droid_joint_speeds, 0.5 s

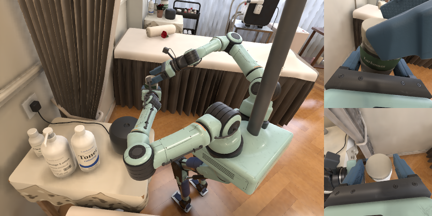R joints 18 55 76 120 59 -51 66, 364 150 156, 56 59 -59, 73 -68 1, 75. L joints 83 77 86 135 -147 20 -135, 375 141 74, 76 -59 -28, -62 -79 0, 73. Torso joints 247. Camera -259 677 648, 54 -54 -65, -65 -75 9

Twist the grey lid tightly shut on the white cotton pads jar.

[-0.22, -0.08, -0.09, -0.43, 0.98, -0.13, -1.12, 0.20, 0.00, 0.00, 0.00, 0.00, 0.00, 0.00, 0.00, 0.32, 0.000]
